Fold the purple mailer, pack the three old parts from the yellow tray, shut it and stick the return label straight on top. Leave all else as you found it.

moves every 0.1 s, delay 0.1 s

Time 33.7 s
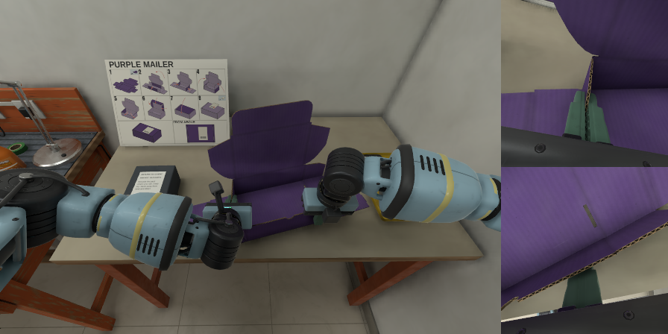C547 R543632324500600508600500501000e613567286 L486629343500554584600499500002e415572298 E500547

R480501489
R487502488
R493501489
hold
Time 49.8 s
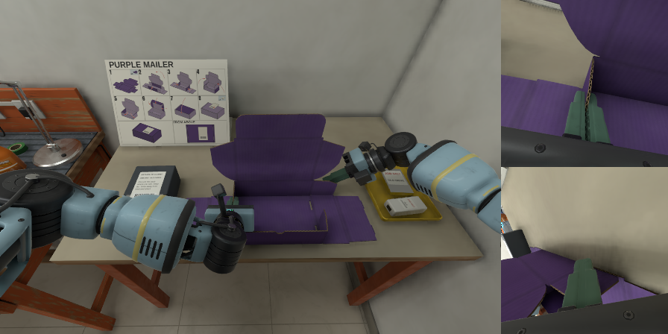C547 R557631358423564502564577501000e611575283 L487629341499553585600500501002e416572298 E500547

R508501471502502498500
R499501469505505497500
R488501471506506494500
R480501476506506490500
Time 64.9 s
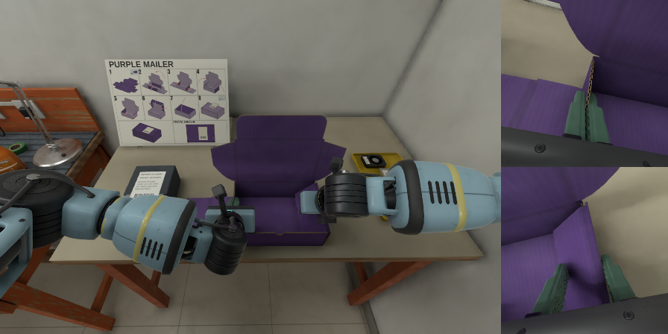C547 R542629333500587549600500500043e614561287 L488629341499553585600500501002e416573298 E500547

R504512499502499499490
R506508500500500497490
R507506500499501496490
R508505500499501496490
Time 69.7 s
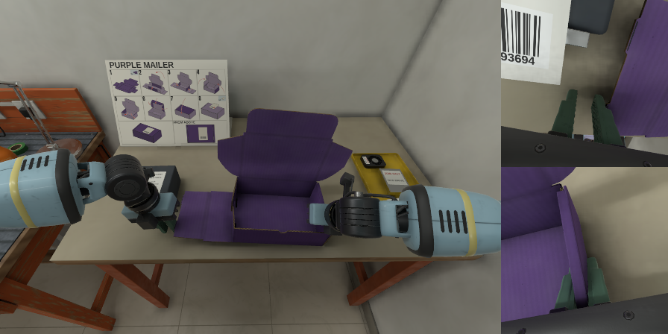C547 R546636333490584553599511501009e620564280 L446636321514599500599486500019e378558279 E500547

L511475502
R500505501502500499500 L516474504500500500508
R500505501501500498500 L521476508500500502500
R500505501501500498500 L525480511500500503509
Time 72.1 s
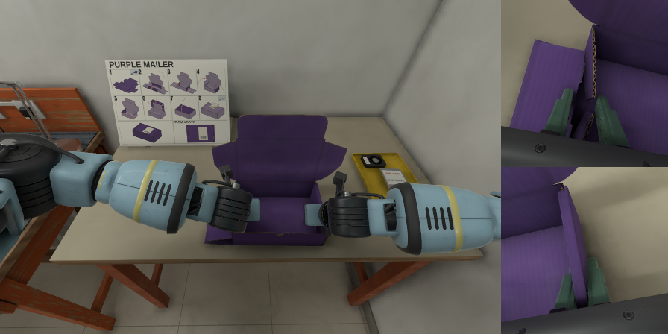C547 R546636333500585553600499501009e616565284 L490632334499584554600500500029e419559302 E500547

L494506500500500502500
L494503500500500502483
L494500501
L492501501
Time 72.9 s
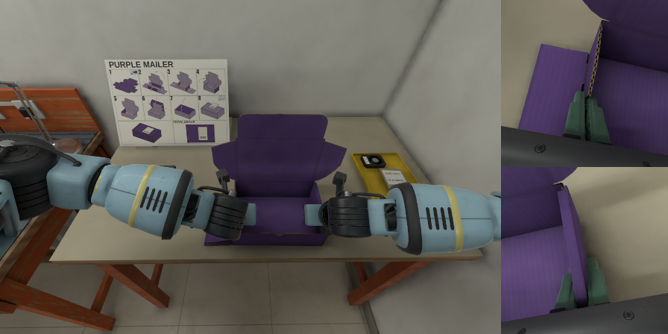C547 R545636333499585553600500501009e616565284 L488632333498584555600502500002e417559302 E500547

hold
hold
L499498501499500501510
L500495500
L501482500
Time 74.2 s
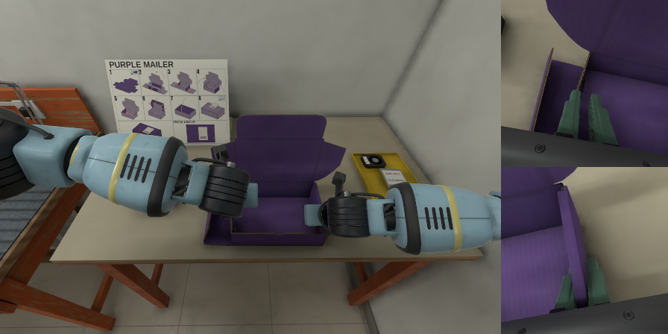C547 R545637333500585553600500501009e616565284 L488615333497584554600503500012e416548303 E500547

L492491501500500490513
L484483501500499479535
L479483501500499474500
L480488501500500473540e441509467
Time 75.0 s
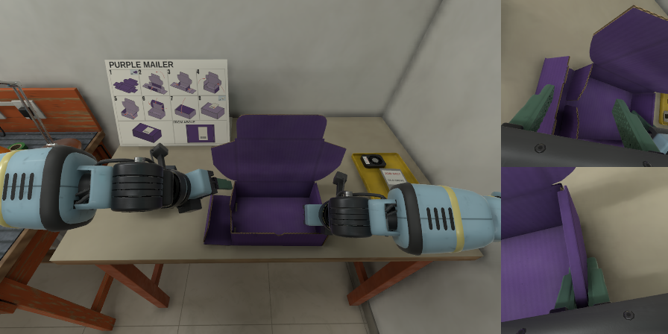C547 R545637333498585553600502501009e617565283 L476608333541573554587450501082e381554283 E500547

R502505501502501506500 L482515501500500478500
R502505501502501505500 L487524500500500483500
L503526500500500491500
L519524500500500497500
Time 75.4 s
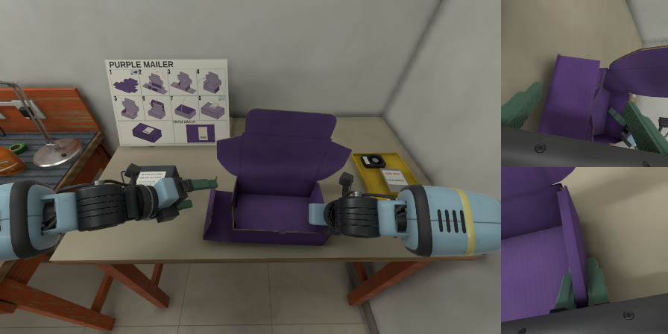C547 R546636333491584553600510501009e620565281 L469614333563556555566425501102e370562268 E500547

L528523500
L526522500
L516514501
hold
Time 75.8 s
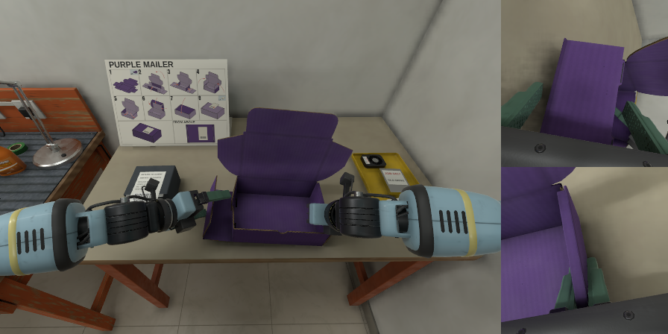C547 R546636333491584553599510501009e620565280 L478624333564554554564423501102e376574271 E500547

L500500500
hold
L501500500500500500497
L504496500
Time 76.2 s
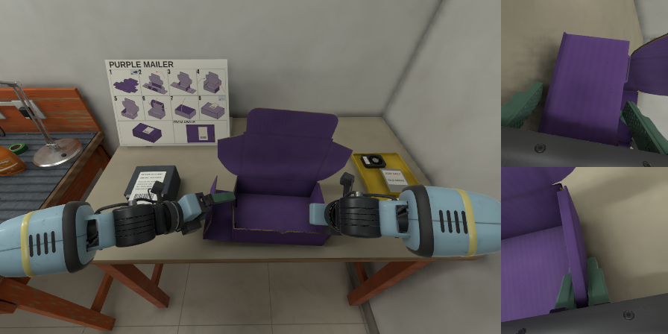C547 R546636333491584553599510500009e620565280 L479625333564554555564423501102e377575271 E500547

R502505501502500499500 L507491499500501500500e502493507
R501505501502500498500 L508490499500501501500
R501505501502500496500 L509491500500501502497
R501505501502500495500 L513494500500501504500
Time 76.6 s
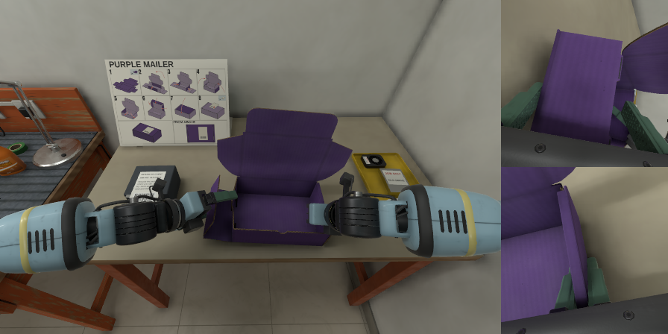C547 R546636333492584553600509500009e620565281 L481622333564554554565424500099e378573273 E500547

R501505501502500494500 L515496501500500506500
R501505501502500494500 L517498500500500508500
R501505501502500495500 L517499500500500509488
R501505501502500496500 L518500500500500511500
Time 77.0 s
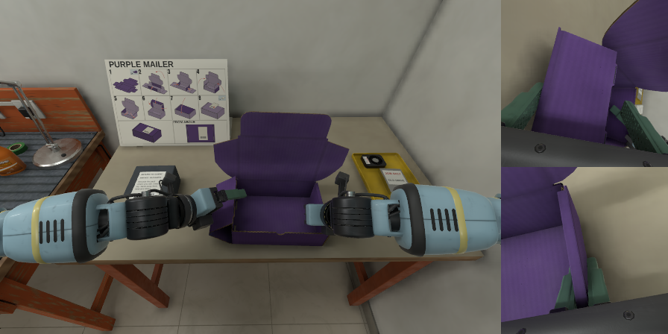C547 R546636333498585553600502500009e617565283 L487620333559560554571430500097e383572279 E500547

L516501500500500512500
L510501500500500508500
hold
hold
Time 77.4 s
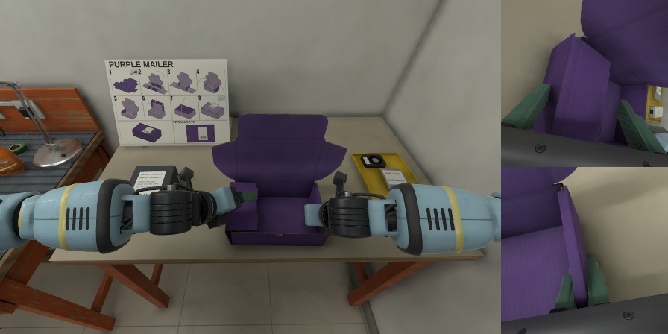C547 R545636333499585553600500501009e616565284 L493620333549568554581441500085e391571287 E500547

R502505501502500498500
hold
L501500501500500501483
L502505502500501511500e515490513
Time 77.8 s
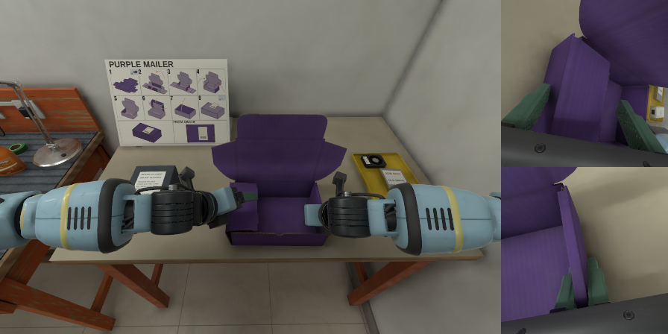C547 R546636333500585553600500501009e616565284 L493620333549568554581442500085e392571287 E500547

L502509502500501522471e529483523
L501510502501501528500e538482526
R501505501 L500510500500501529496e543485525
L498514501500500529500e544489521
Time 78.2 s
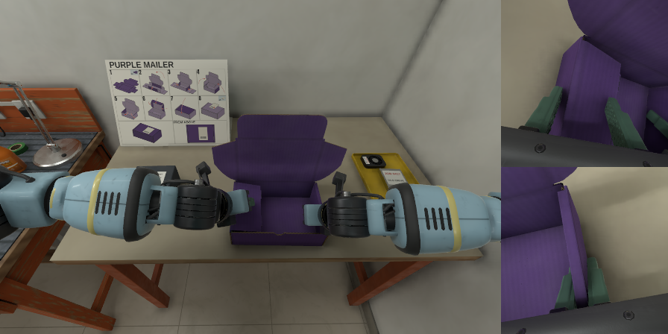C547 R546637333500585553600499500009e616565284 L493624334525580554596471499052e402566295 E500547

L497517502500500525491e541494515
L497518502500500515500
L497519501500500506486
L494517500500500502500
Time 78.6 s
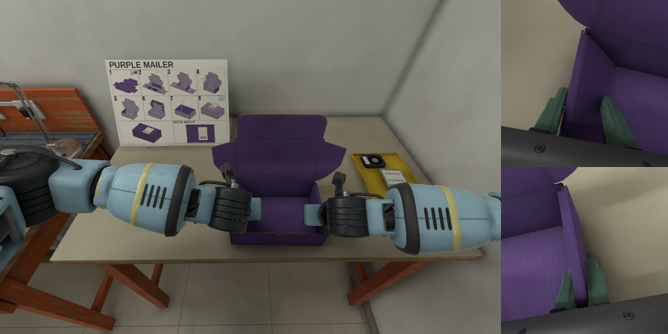C547 R545637333500585553600499500009e616565284 L491630334500584554600500499037e417563301 E500547

L497513500499500501485
L495509501499500502500
L495506500499500502490
L494505500499500503490
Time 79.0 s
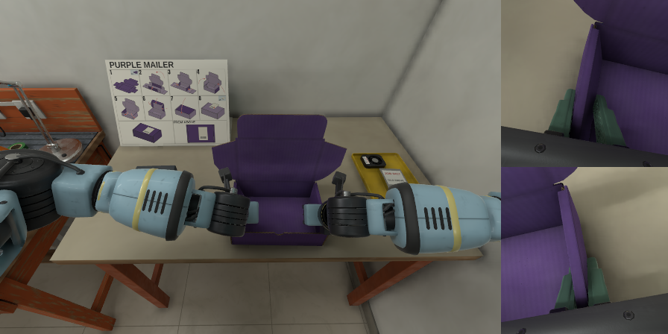C547 R546637333500585553600499500009e616565284 L490632334500584555600501499024e417564301 E500547

L493504500499500503490
L493503500
L494502500499500504490
L495501501499500505490
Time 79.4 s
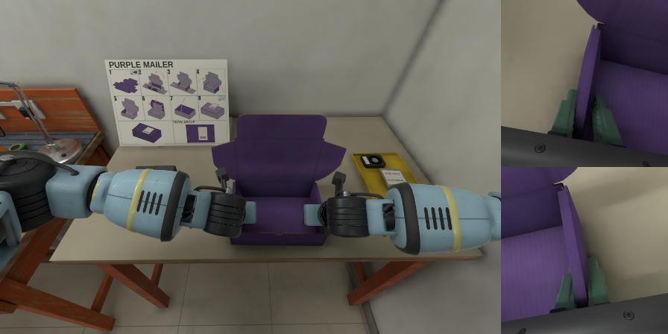C547 R545637333500585553600499500009e616565284 L489632334501584555600499499020e415564300 E500547

L496501501499500505490
L496501501500500504491
L497502501500500503492
L498502501500500503493
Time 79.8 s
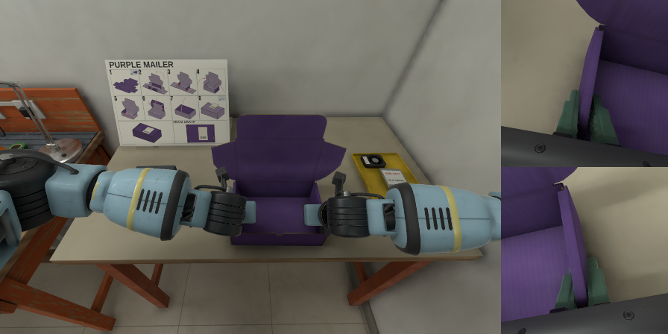C547 R545637333500585553600499501009e616565284 L488631334500584554600501499013e415564300 E500547

L498502501500500503494
L499502501500500502495
L500502501500500502495
L500502501
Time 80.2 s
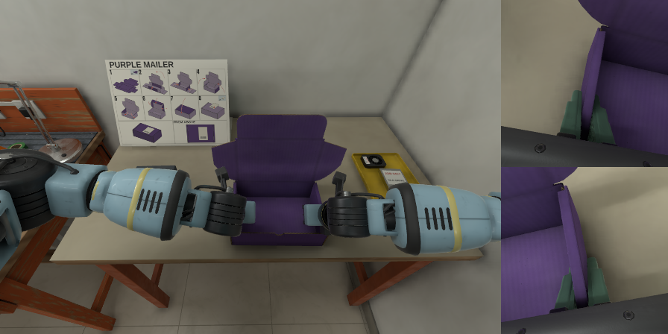C547 R546637333500585553600499501009e616565284 L488631334499584554600502500009e415564300 E500547

L500500501
L500499501500500502500
hold
L500499501
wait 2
L500505501500500501508
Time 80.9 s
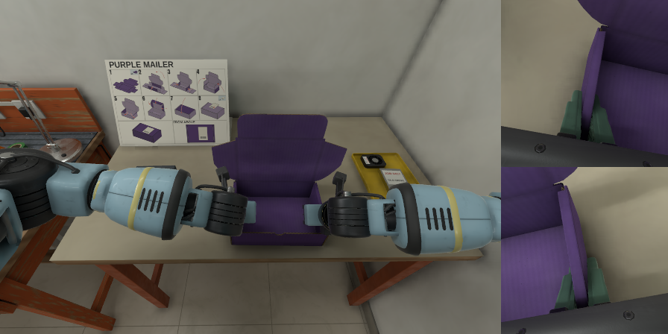C547 R546637333500585553600500501009e616565284 L488631334498584554600503499009e415564301 E500547

L500510501500500500500e503502500
L500513500499500500508
L500517500499500500508
L500519500
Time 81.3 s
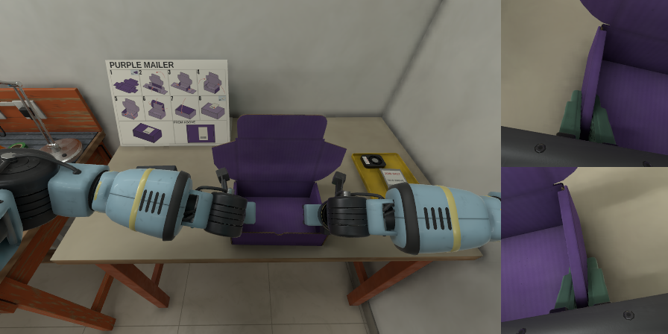C547 R546637333500585553600499500009e616565284 L488633335498584555600503499009e416564301 E500547

L501518500499500499500
L501512500
hold
hold
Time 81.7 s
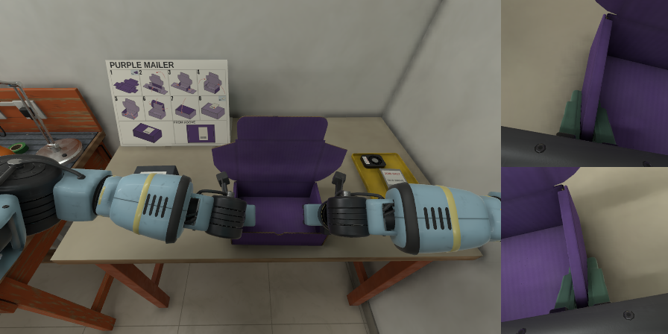C547 R546637334500585553600499500009e616565284 L488636334499585553600502500010e416566300 E500547

hold
hold
R501502501502500499515 L500504500502501500514
R500495500 L500495500
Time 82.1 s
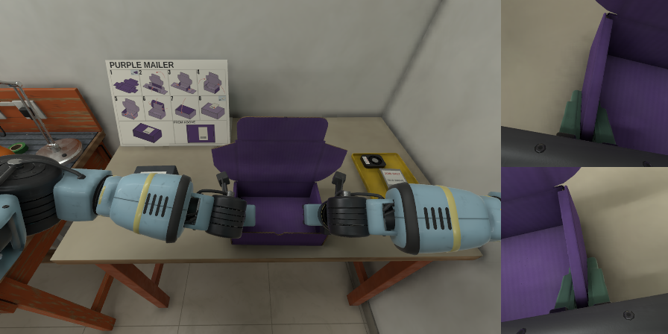C547 R546637333500585553600499500009e616565284 L488636334499585553600502500009e416566300 E500547

R501476497e504487501 L500475497e496486503
R502455495e508475500 L499455494501500499500e493474504
R505446496500500499500e511471497 L495448493498501497500e483470500
R509448499498500500500e512471494 L490453497494502493500e472473494
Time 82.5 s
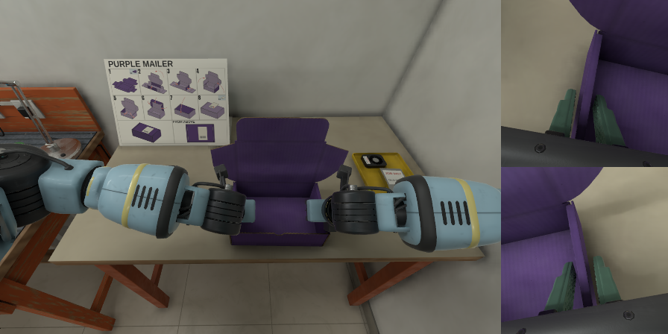C547 R546626331501584555600499500024e618559284 L488626332500584554600501499023e414560300 E500547

R515451504496500500500e514471490 L480465504488503487500
R520453508494501500508e514472488 L471475510483504482488
R524456513493501500500e513475487 L465481514481505480500
R527459516493501500516e511478488 L463484515480505479479
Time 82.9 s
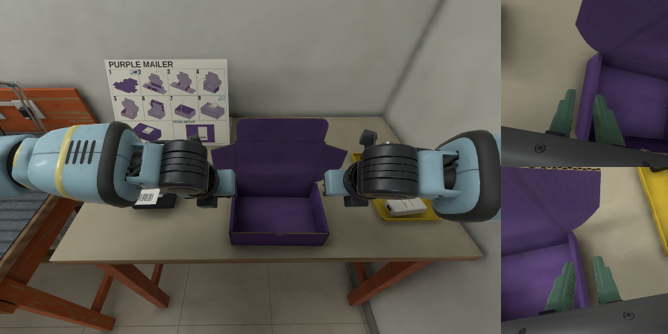C547 R552605333501586550600499500024e624547280 L480610333517590539599483496021e396551294 E500547

R529461518493501501500e509481489 L464485516480505479500
R530461518493501501525 L466485516482504481500
R532462519493500501500 L479490510490503488500
R534467519493500500508 L493497503496501495500
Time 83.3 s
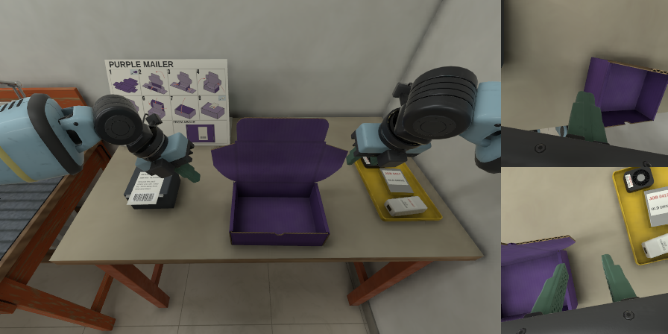C547 R564587340501591541600499499049e628539275 L464603339546588511589454498000e381552283 E500547

R539479520493501500500
R543494520493501500508
R542513519494501500500e502503498
R539528516494501500508e503507497
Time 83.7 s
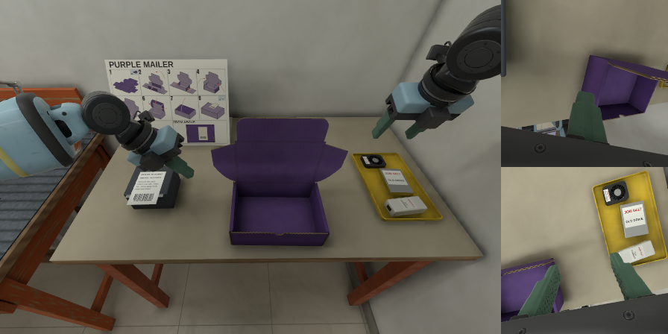C547 R581577349501595531600500498065e629536273 L463602340550586508586450499000e380553282 E500547

R536537514494501501500
R534541513494501500508
R531542512494501500500
R530543511493501500507
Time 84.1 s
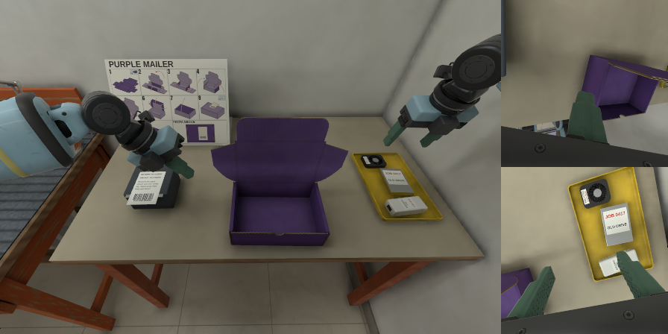C547 R598594356501598521600500497081e629542274 L463601340550586508587450499000e380552282 E500547

R529543511494501500500
R528544512495500500500
R527545512e488516512
R523544510e489516510
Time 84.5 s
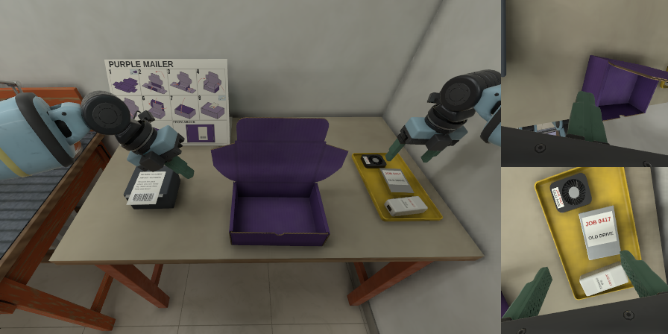C547 R610610361500599513600500496088e625548278 L463602340550586508587450499000e380552282 E500547

R513527506
R504510502 L500501499
hold
hold
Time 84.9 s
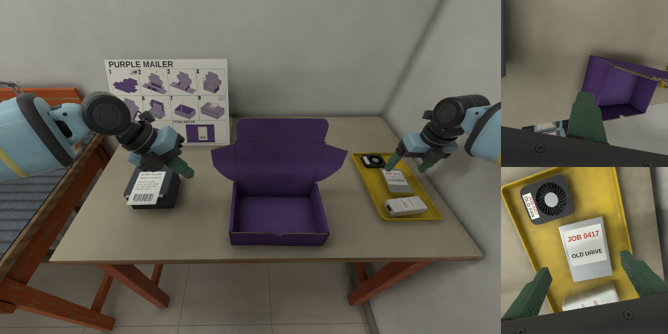C547 R616623363500599512600500496088e622553281 L463602340550586508587450499000e380553282 E500547

R501518502500501500500
R503536504
R502539503
R501529501
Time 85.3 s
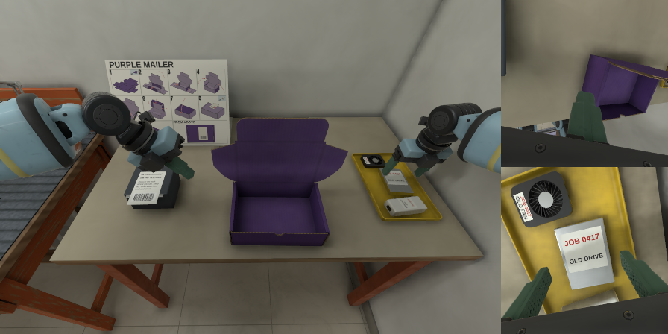C547 R617630364500599512600500496088e620557283 L463602340550586508587450499000e380553282 E500547

R500516500
hold
hold
R500500500500500500477
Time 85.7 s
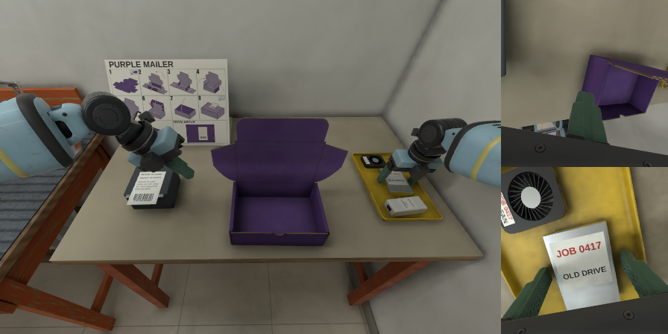C547 R617638364500599512600500496088e617561284 L463602340550586508587450499000e380553282 E500547

hold
hold
hold
hold
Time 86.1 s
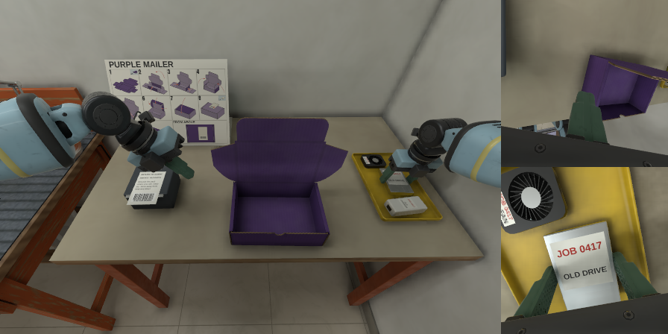C547 R617638364500599512600500496069e617561284 L463602340550586507587450499000e380553282 E500547

R500500500500500500493
R500500500500500500504
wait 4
R499476500
R498453499e513474493
R493441495
R486446490
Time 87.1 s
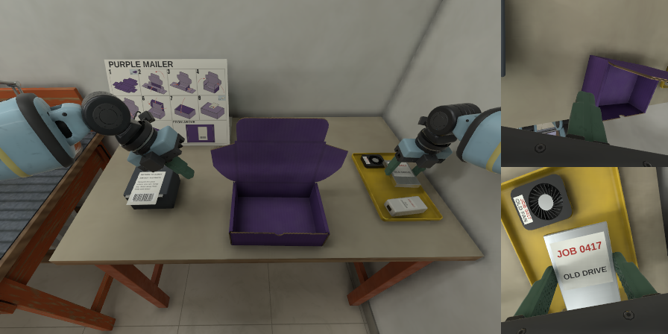C547 R616625364501599512600500496069e620556282 L463602340550586508587450499000e380553282 E500547

R477452485
R470459481500499500500
R464465477
R460469474e507485492
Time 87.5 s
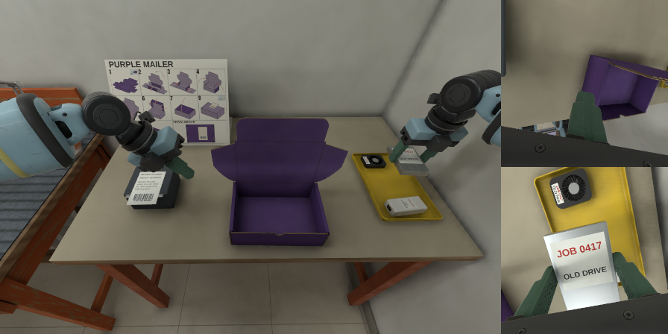C547 R605606357501599513600500496069e627547277 L463602340550586507587450499000e380553282 E500547

R458472473499499500500e504486495
R457472473e502488497
R457473473e500489499
R457472474
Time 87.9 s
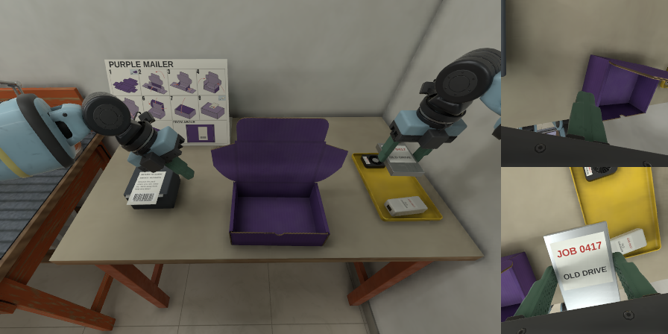C547 R585592344501599513600500497069e629540273 L463602340550586507587450499000e380553282 E500547

R457473474
R456476473499499500500
R454480474
R452488475e485488515
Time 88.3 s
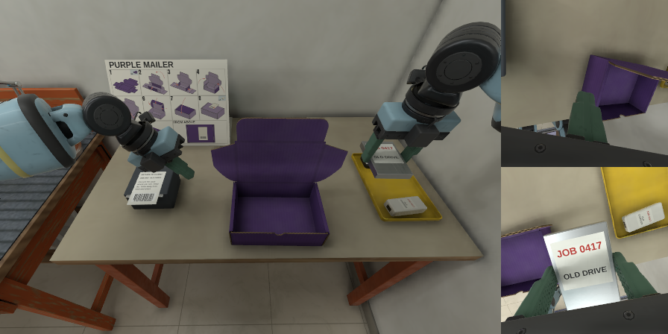C547 R569583334501599512600500498069e627537276 L463602340550586507587450499000e380553282 E500547

R450502479
R451515485500499500500
R455529493
R461538499
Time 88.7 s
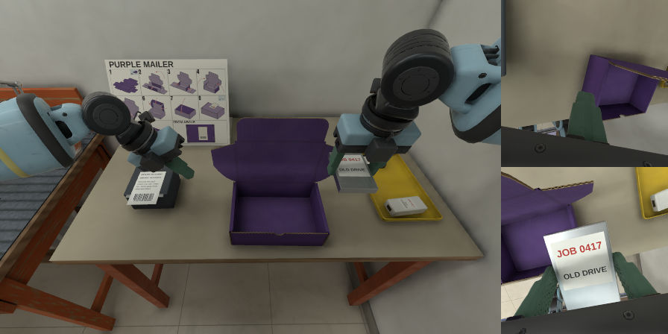C547 R548585326501599512600499498069e619534284 L463602340550586508587450499000e380553282 E500547

R467544505
R471547509e475520518
R473548511e475521516
R476545510e475522514
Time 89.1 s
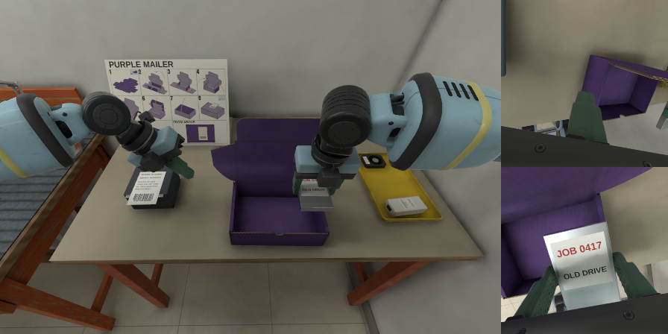C547 R534605328500599512600500499069e607542293 L463602340550586508587450499000e380553282 E500547

R485529506
hold
hold
hold
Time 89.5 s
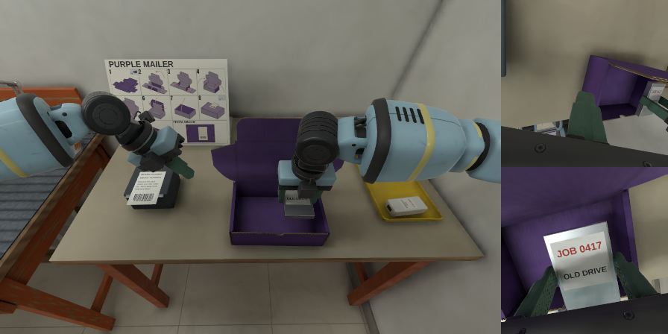C547 R529615330500599512600500499069e600548297 L463602340550586508587450499000e380553282 E500547

hold
hold
R500519500
R500537500
R501545500
